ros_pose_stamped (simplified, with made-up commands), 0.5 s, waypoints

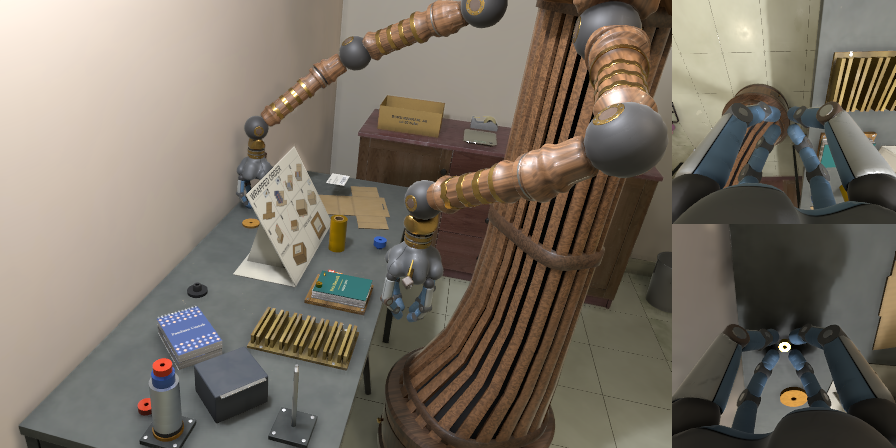R 667 -584 10, 0 -1 -100, -34 94 -1, 27, tips 0 -23 179, 24 0 178, 0 24 179, -24 0 179. L 470 286 134, 0 0 -100, 98 21 0, 22, tips 0 21 179, 20 0 179, 0 -20 179, -20 1 179. Base. Camera 985 1199 878, -30 -84 -46, -95 30 7
right_pose: {position: {x: 0.6668, y: -0.5836, z: 0.0103}, orientation: {x: -0.174, y: 0.985, z: -0.003, w: 0.002}}
right_gripper: {position: 0.0275}
right_thumb: {thumb_x: 0.0000, thumb_y: -0.0235, thumb_z: 0.1791}
right_index: {index_x: 0.0238, index_y: 0.0001, index_z: 0.1784}
right_middle: {middle_x: 0.0000, middle_y: 0.0236, middle_z: 0.1786}
right_ring: {ring_x: -0.0239, ring_y: 0.0000, ring_z: 0.1789}
left_pose: {position: {x: 0.4700, y: 0.2859, z: 0.1337}, orientation: {x: 0.627, y: 0.779, z: -0.001, w: 0.001}}
left_gripper: {position: 0.0216}
left_thumb: {thumb_x: 0.0000, thumb_y: 0.0207, thumb_z: 0.1788}
left_index: {index_x: 0.0203, index_y: -0.0003, index_z: 0.1785}
left_middle: {middle_x: 0.0000, middle_y: -0.0205, middle_z: 0.1788}
left_ring: {ring_x: -0.0202, ring_y: 0.0006, ring_z: 0.1787}
base: {forward: 0.0000, left: 0.0000, turn_left: 0.000}

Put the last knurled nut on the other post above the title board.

right_pose: {position: {x: 0.6665, y: -0.5834, z: 0.0092}, orientation: {x: -0.174, y: 0.985, z: -0.003, w: 0.002}}
right_gripper: {position: 0.0114}
right_thumb: {thumb_x: 0.0000, thumb_y: -0.0130, thumb_z: 0.1792}
right_index: {index_x: 0.0164, index_y: 0.0001, index_z: 0.1787}
right_middle: {middle_x: 0.0000, middle_y: 0.0162, middle_z: 0.1788}
right_ring: {ring_x: -0.0147, ring_y: 0.0000, ring_z: 0.1791}
left_pose: {position: {x: 0.4700, y: 0.2855, z: 0.1337}, orientation: {x: 0.627, y: 0.779, z: -0.001, w: 0.001}}
left_gripper: {position: 0.0212}
left_thumb: {thumb_x: 0.0000, thumb_y: 0.0202, thumb_z: 0.1783}
left_index: {index_x: 0.0201, index_y: -0.0007, index_z: 0.1782}
left_middle: {middle_x: -0.0003, middle_y: -0.0204, middle_z: 0.1788}
left_ring: {ring_x: -0.0202, ring_y: 0.0013, ring_z: 0.1791}
base: {forward: 0.0000, left: 0.0002, turn_left: 0.000}
